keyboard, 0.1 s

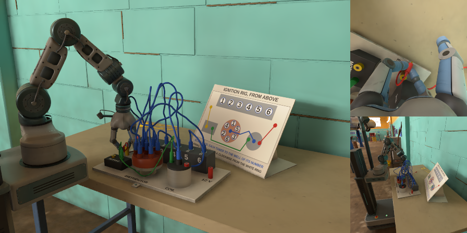R -223 500 1332, -4 100 5, 76 0 65, 7, tips 0 -14 157, 97 0 156, 0 12 157, -97 0 156. Base. Camera 529, -1 27 96, 100 2 0

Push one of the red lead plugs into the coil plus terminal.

> x7
